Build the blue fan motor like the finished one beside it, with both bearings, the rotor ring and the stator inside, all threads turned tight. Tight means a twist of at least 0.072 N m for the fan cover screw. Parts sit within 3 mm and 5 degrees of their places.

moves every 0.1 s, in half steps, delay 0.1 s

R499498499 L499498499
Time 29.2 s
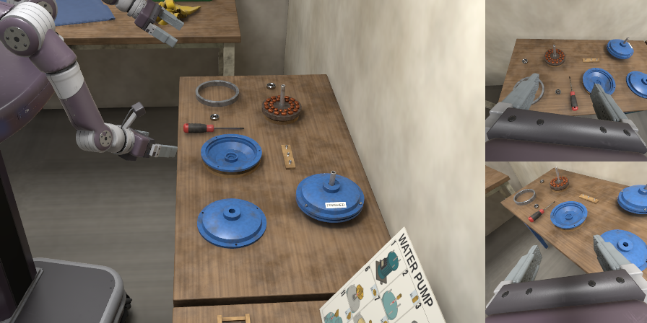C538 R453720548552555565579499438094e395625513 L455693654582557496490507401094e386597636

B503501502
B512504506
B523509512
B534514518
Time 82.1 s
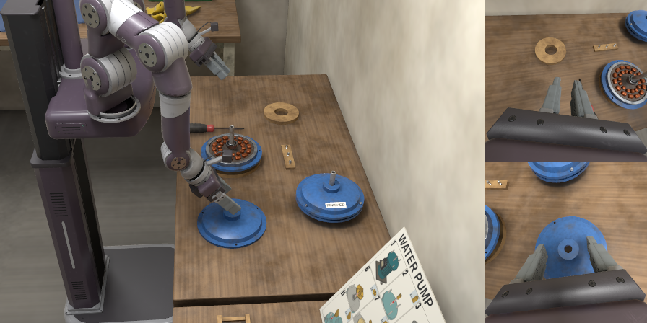C538 R500752529558579519532500405072e462637521 L492732662569570481474500403022e444623666

R514546505e525544496
R504538501e525538488
R500522500
R497508500
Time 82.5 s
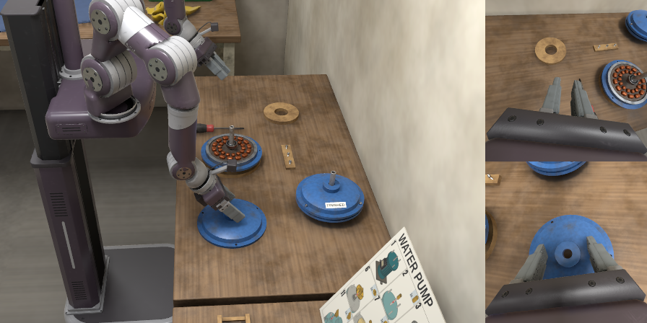C538 R503760529558579520532500405072e467645519 L492732662569570482474500403022e444624666

hold
R497498500500500500460
R500498500500500500460
R500500500500500500460
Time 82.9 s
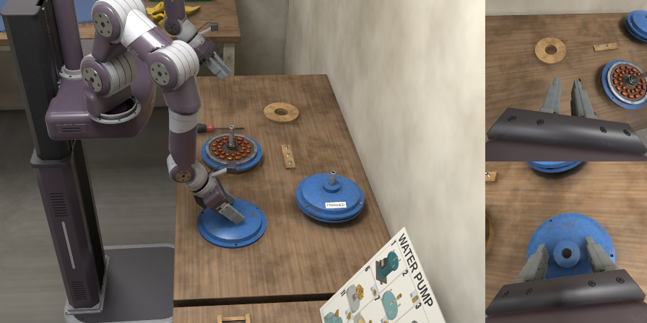C538 R503761529558579519532500405052e467646519 L492732662569570482474500403022e444623666

R500500500500500500490
R500500500500500500490
R500500500500500500490
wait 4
R500476506
R499452513499496501500
R499432527494478503500 L499498501
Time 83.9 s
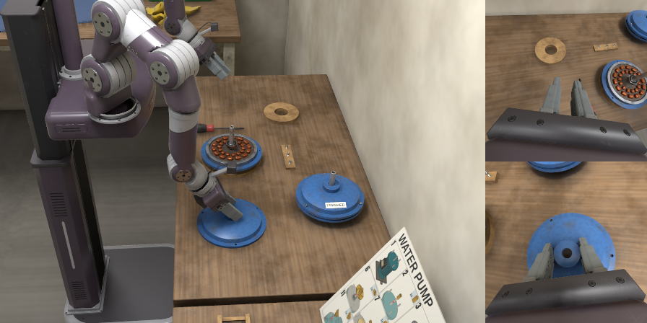C538 R503760530557580520532500405047e467645520 L492732662569570482474500403022e444624666

R496422543493462507500
R494416553492454509500
R494414555492452509500
R495414558495452506500
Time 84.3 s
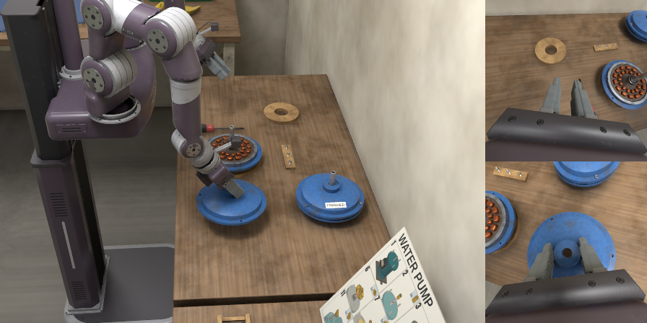C538 R502745538547584527553498415047e466628526 L492732662569570482474500403022e444623666

R496418560496452504500
R493428565499450504500
R494440574499450504500
R494456582502450504500
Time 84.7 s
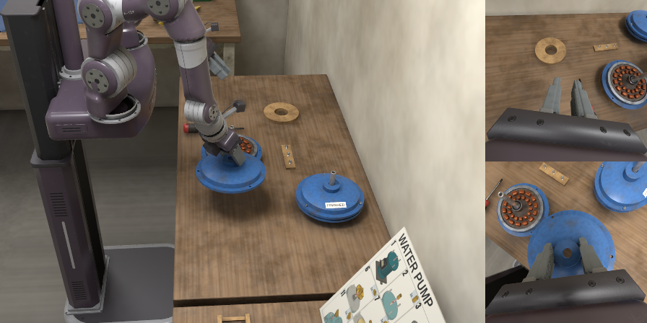C538 R501729550531587538579499438046e465612534 L492732662569570482474500403022e444623666

R494470591504452501500
R494482596506452500500
R493492601508452500500
R492498602510452501500
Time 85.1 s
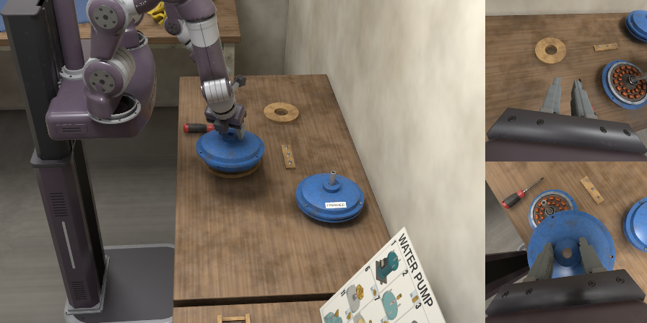C538 R499723569514587547595501470046e468607543 L492732662569570482474500403022e444623666

R492500602511452500500
R493504601513452498500
R493510598514454497500
R494520582514462497500
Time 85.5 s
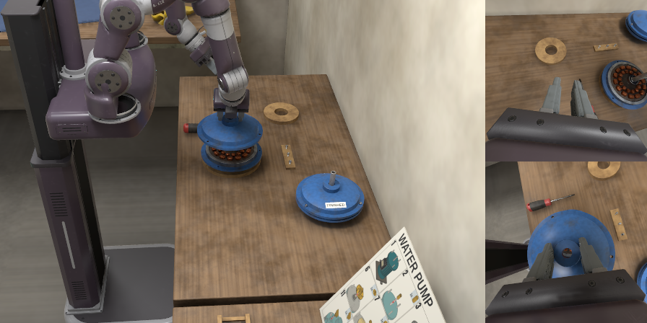C538 R498724591495584555600503505046e475612555 L492732662569570482474500403022e444623666

R495530558511474497500
R495540528507486498500
R497544509
R499528499
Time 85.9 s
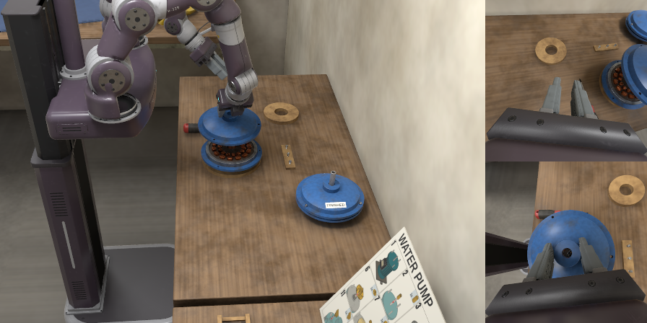C538 R497731605484579559597500526046e481621563 L492732663569570482474500403022e444623666

hold
hold
hold
hold
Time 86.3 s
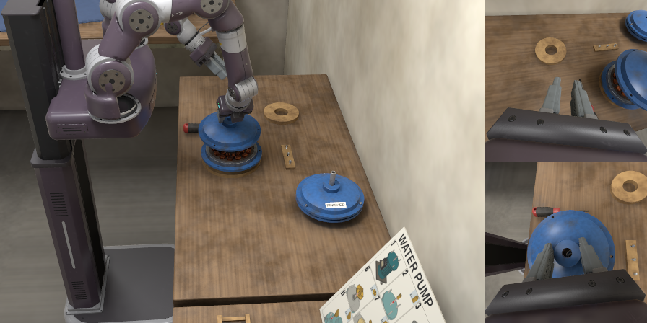C538 R497735605484579559597500526046e483625563 L492732663569570482474500403022e444623666

hold
hold
R497494497
hold
hold
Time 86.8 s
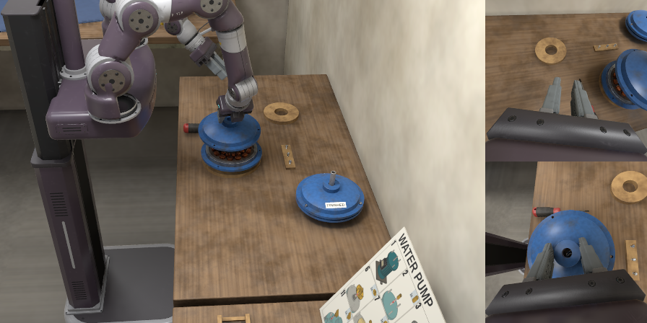C538 R497735605484579559597500526046e483624563 L492732663569570481474500403022e444623666

hold
R498498496497498500500
R501498493493496499500
R504498493493494499500
R504498493493492499500
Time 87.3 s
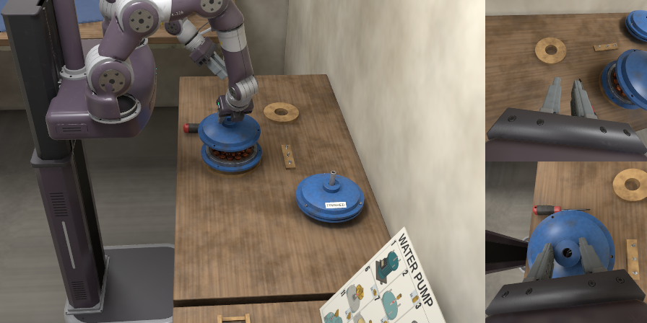C538 R497735604484581556596501527046e483624564 L492732663569570482474500403022e444623666

R501502493493494499500
R501506496496496499500
R500512497
R498518496
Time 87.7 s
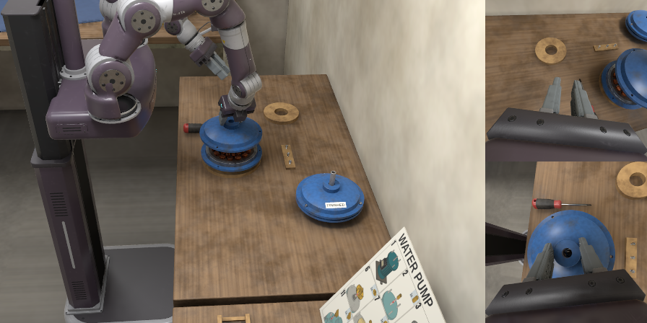C538 R498736603482584552595501531046e484624565 L492732663569570482474500403022e444623666

R498520496499500499500
R497520497
R499520499500500500500
R497522497
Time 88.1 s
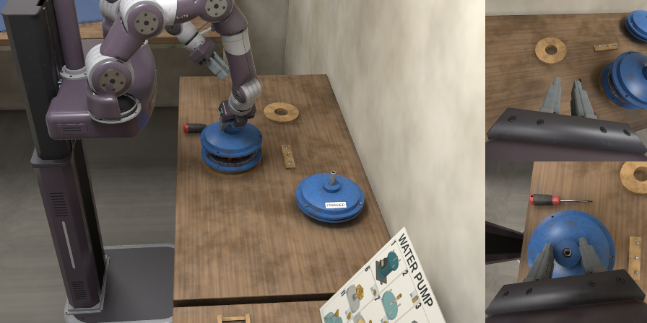C538 R498742603482584551595501532046e486628566 L492732663569570482474500403022e444623666

R497520497
R497520497
R497520497
R497520497
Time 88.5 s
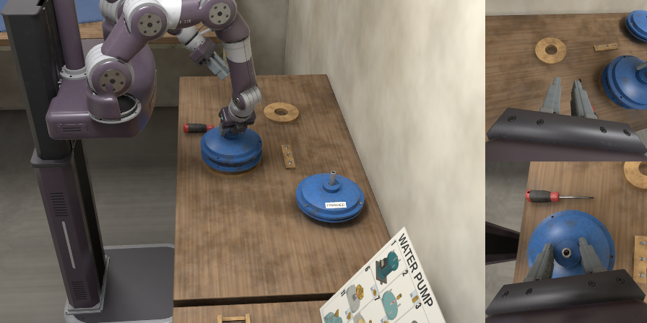C538 R498747603482584551595501532046e488633566 L492732663569570482474500403022e444623666

R498518496
R498516496
R496510496
R496504496
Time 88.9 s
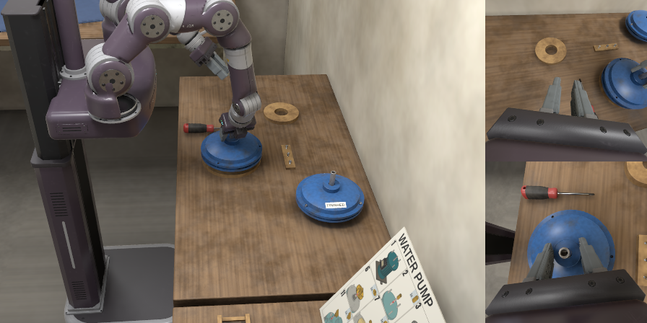C538 R498752603482584552595501532046e489637566 L492732663569570481474500403022e444623666

hold
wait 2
R496500499
hold
hold
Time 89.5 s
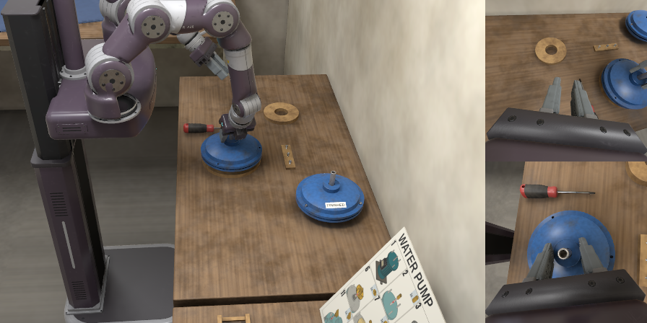C538 R498752603482584551595501532046e489638567 L492732663569570481474500403022e444623666

hold
R496502499499500501520
hold
hold
hold
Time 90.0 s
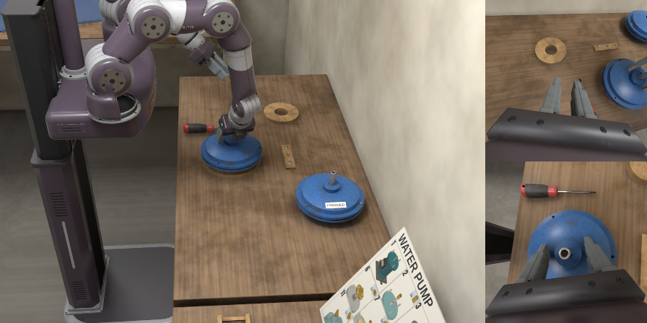C538 R498753603482584551595501532066e489638567 L492732663569570482474500403022e444623666

hold
hold
R502476486
R509454470
R520438458500496497500
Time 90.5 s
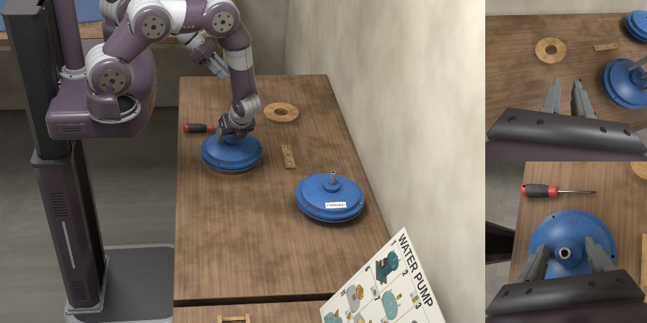C538 R498751602481584551595502532066e489637566 L492732663569570481474500403022e444623666

R533438457498488490460
R550470470494462475460
R566508485488436461470
R576530498485422455500
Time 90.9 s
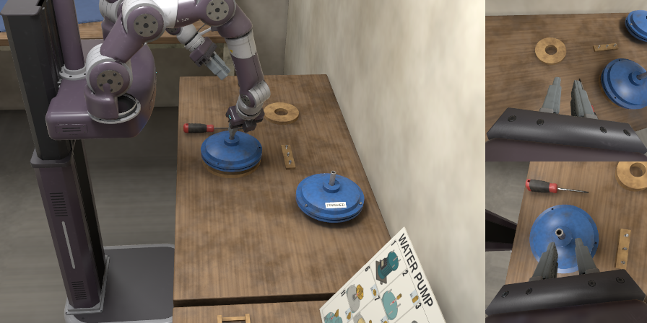C538 R505741595483586547590494544026e488628561 L492732662569570482474500403022e444623666

R582534501483418457500
R582536501483414459500
R583536499481412462500
R583534499478412468500
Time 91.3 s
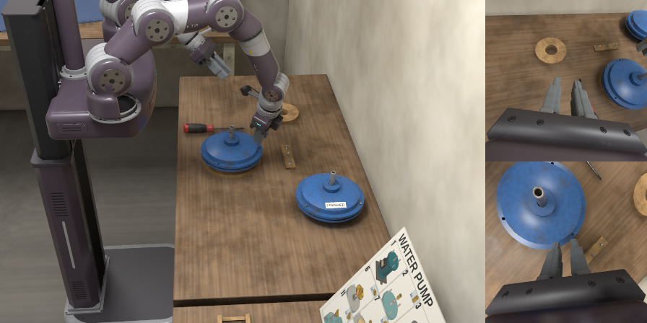C538 R522748595488595529545479587019e492636567 L492732663569570482474500403022e444623666

R583534499477410472500
R574532498477410478500
R564530497475416482500
R545532499484446488500
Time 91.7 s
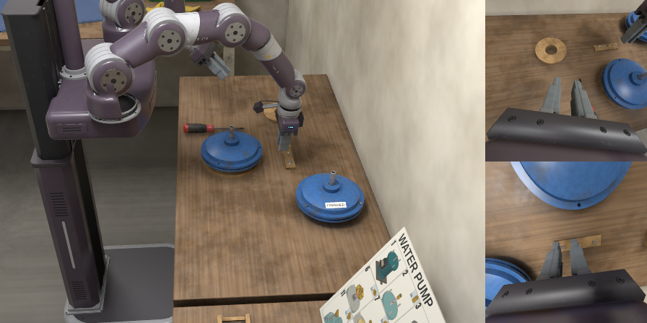C538 R540755595496600508479491597019e496649573 L492732663569570482474500403022e444623666

R528534499
R513522498
R504508498
hold
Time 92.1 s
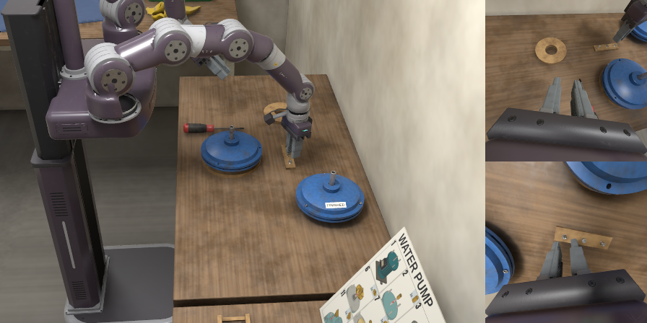C538 R547762596500600500456500590019e498659576 L492732663569570482474500403022e444623666

R497498500500500500500
hold
hold
R500512497
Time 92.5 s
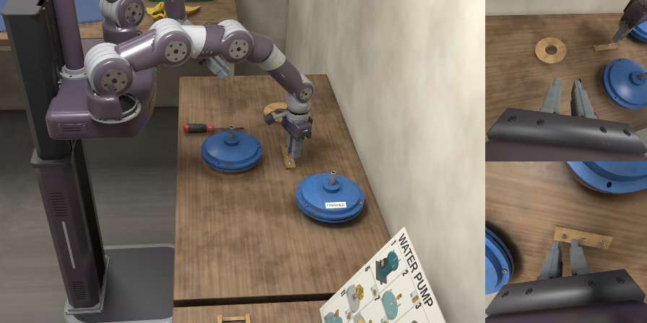C538 R547762596500600500456500590019e498659576 L492732663569570481474500403022e444623666

R501524496
R501528496
R500522497
R499514499
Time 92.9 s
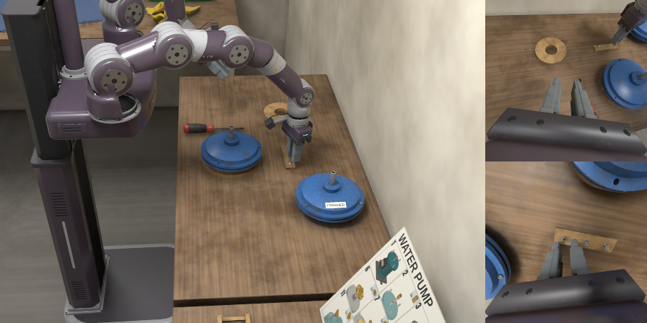C538 R547765595500600500456500590019e498664576 L492732663569570481474500403022e444623666

hold
hold
R497496497500500500481
hold
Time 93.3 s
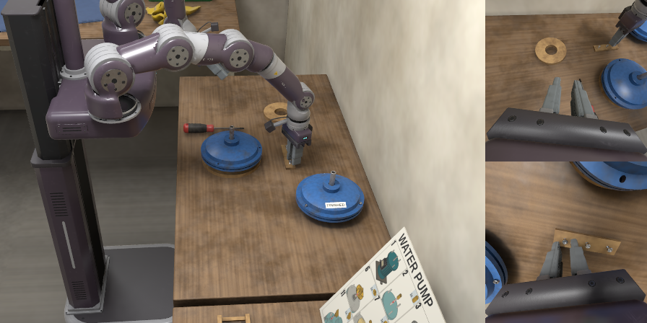C538 R547768595500600500456500590019e498665576 L492732663569570481474500403022e444623666

R499498499
hold
hold
hold
R496476499
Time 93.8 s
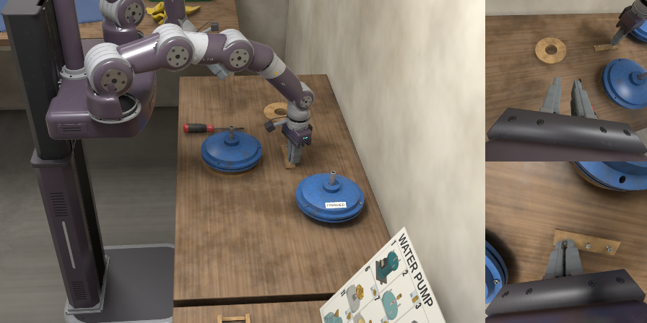C538 R547768595500600500456500590008e498665576 L492732663569570481474500403022e444623666

R489454503500494500500
R465438514500470500500
R438434524500442500500
R422434533500428500500
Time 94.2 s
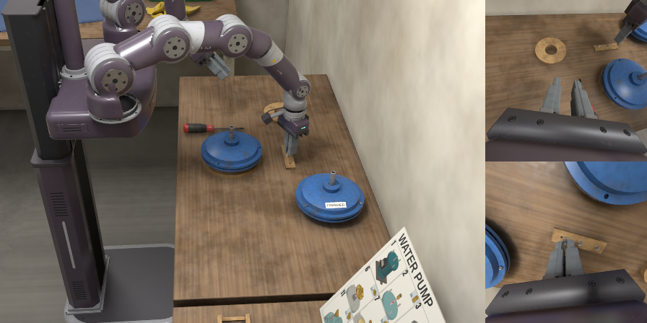C538 R543759597501600500444500583008e497656577 L492732663569570481474500403022e444623666

R413440536500424503500
R408454539500424503500
R401468541500422503500
R397482543500422503500
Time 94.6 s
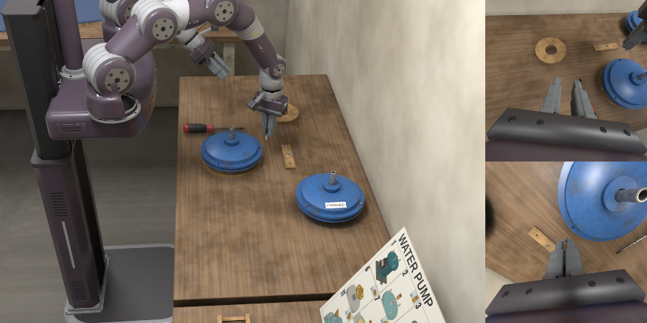C538 R527748604501600500412501547008e488638582 L492732663569570481474500403022e444623666

R395492544500424503500
R397498545501426501500
R395500544501424501500
R399506542501424501500
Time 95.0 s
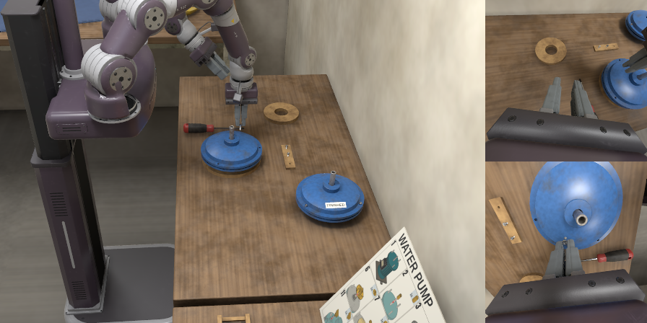C538 R503746615500600500401500487008e476630589 L492732663569570481474500403022e444623666

R405514539499426501500
R441526524500448500500
R475536506501472501500
R496528499501490501500
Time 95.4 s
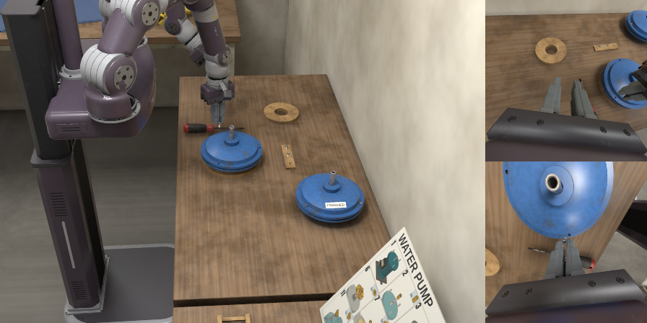C538 R487750621500600499416500446008e467630597 L492732663569570481474500403022e444623666

hold
hold
hold
R489502503
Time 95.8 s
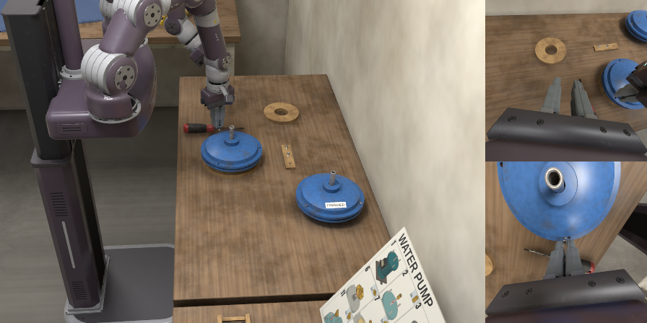C538 R487753621500600500417500444008e468633598 L492732663569570481474500403022e444623666

R482508505
R486514503
R493518499
R497516497
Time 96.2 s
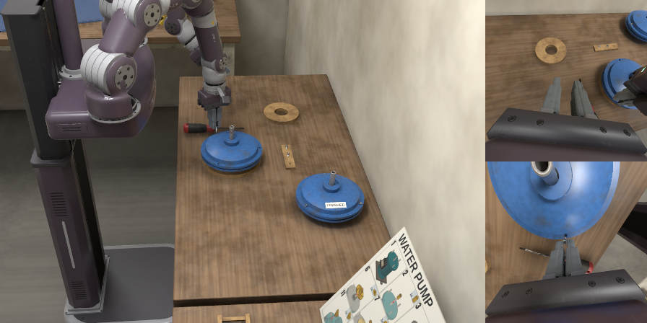C538 R485755622500600500417500444008e467634599 L492732663569570481474500403022e444623666

R499512499
hold
hold
hold
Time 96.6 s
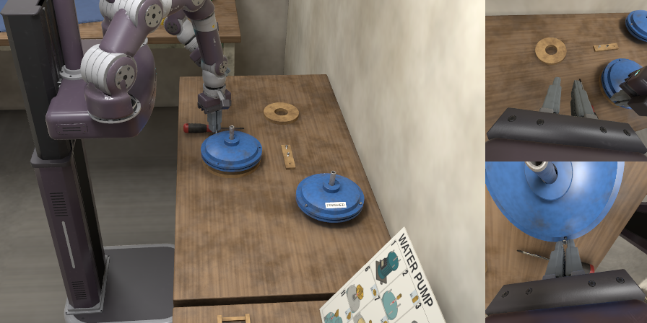C538 R485758622500600500417500444008e468637600 L492732663569570481474500403022e444623666

R499504499
R499510499
R499514499
R499512499
hold
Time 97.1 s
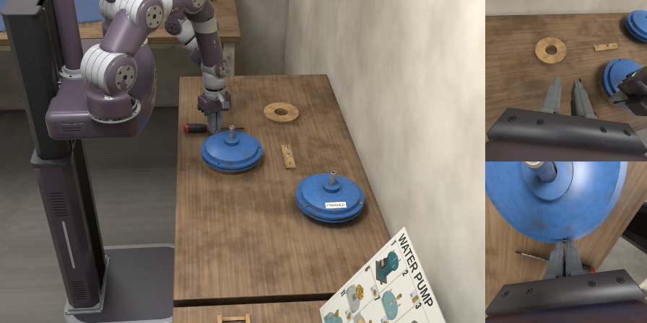C538 R485759622500600500417500444008e468638601 L492732663569570481474500403022e444623666

R499502499
hold
hold
R499498499501514501500
R500494500500528500500
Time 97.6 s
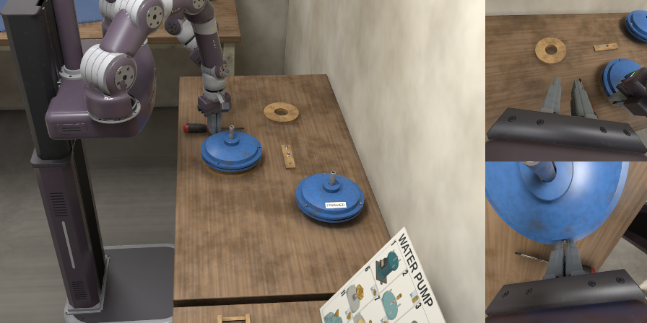C538 R485760622500600499417500444008e468639601 L492732663569570481474500403022e444623666

R500494500500524500500
hold
hold
hold
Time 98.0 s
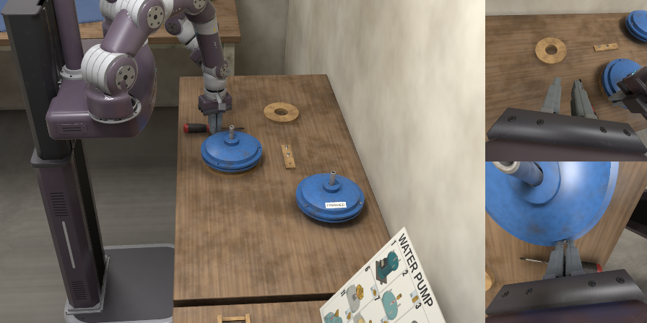C538 R485760622500600500410499456008e468639601 L492732663569570481474500403022e444623666

R499496499500500500510
hold
hold
hold
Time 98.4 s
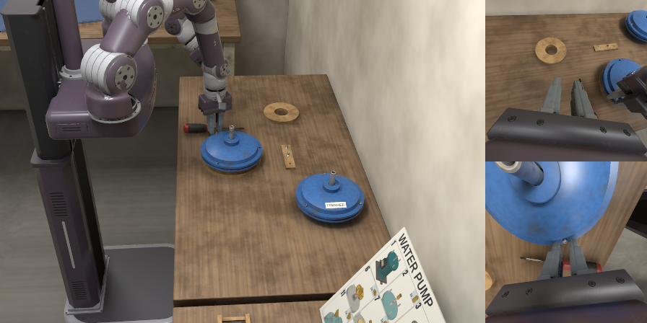C538 R485760623500600500410500456018e468639601 L492732663569570481474500403022e444623666

hold
hold
R497500497
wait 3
R498478496
R504458496501504499500
